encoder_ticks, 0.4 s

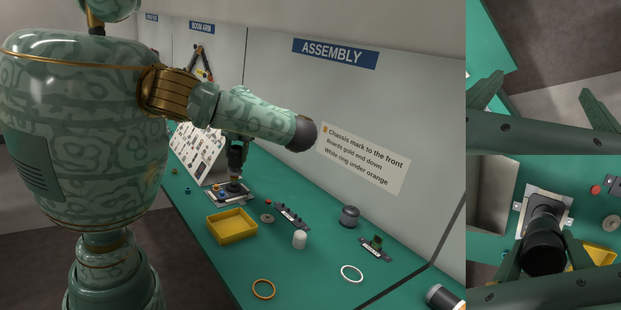R joints 69 52 -74 120 111 -114 -78, 399 -221 161, 1 0 -100, 0 -100 0, 54. L joints 72 77 -74 112 114 -103 92, 401 400 180, 0 1 -100, -42 91 1, 110. Torso joints 370. Base. Camera -435 -657 623, 79 43 -44, 50 -86 8
2833,2638,1207,3408,3309,749,1164,54,2862,2920,1207,3321,3348,874,3091,110,370,0,0,2048

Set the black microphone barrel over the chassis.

2815,2637,1207,3402,3285,762,1152,43,2862,2920,1207,3321,3347,874,3091,110,370,0,0,2048
